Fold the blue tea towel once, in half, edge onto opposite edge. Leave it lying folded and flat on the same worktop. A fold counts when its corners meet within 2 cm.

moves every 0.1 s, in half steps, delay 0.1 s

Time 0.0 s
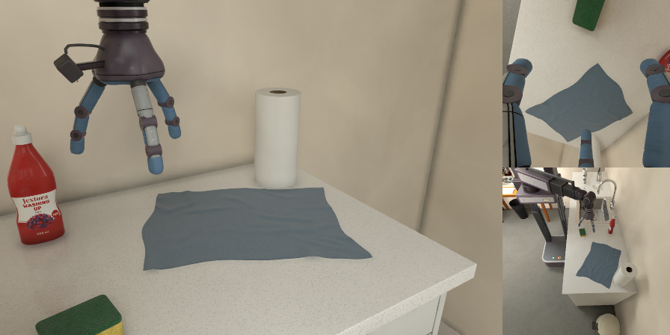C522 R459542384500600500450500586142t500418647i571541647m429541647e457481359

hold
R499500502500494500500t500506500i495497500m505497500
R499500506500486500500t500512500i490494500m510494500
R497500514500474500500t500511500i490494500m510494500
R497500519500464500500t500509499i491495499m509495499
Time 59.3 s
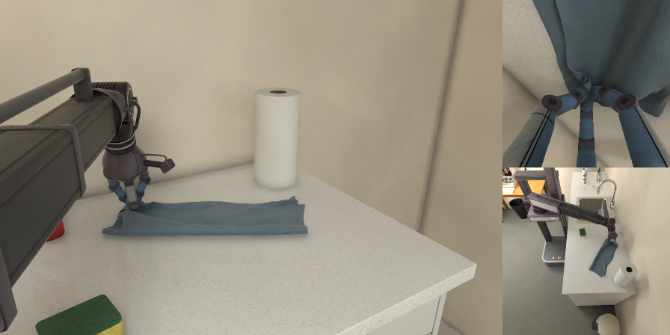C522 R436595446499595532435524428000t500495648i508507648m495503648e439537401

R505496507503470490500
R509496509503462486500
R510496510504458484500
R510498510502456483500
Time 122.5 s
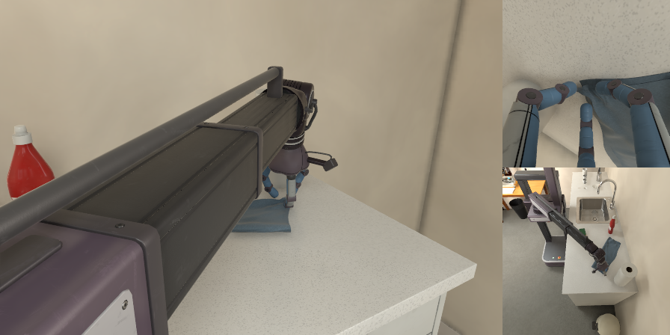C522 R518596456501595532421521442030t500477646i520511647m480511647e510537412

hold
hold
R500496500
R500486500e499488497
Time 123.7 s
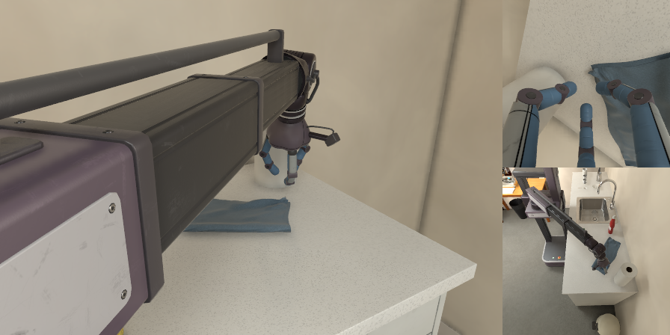C522 R518581456501594534421522442030t500477646i520511647m480511647e510524411

R500428500e501440498
R500428500e499440497
R500428500e499440497
R500436500e501440503
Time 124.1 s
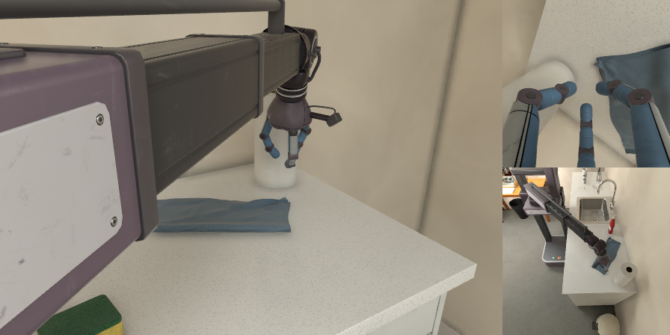C522 R518571456501594534421522442030t500477646i520511647m480511647e510514411

R500450500e502448505
R500468500e500466504
hold
hold
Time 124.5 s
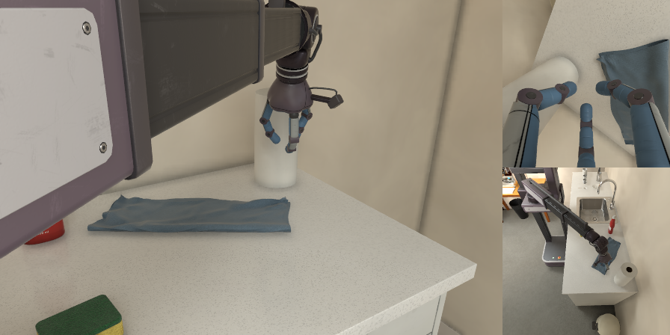C522 R518563456501594533421521442030t500477646i520511647m480511647e510505412

hold
hold
hold
hold
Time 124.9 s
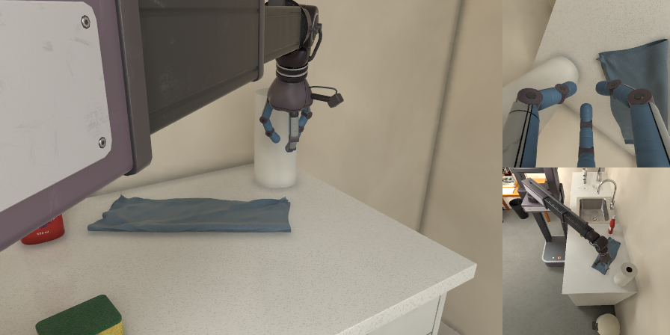C522 R518563456501594533421521442030t500477646i520511647m480511647e510505412

hold
hold
hold
hold
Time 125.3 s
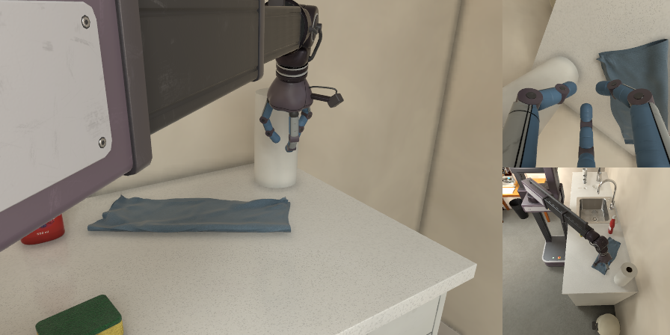C522 R518563456501594533421521442030t500477646i520511647m480511647e510505412

hold
hold
hold
hold
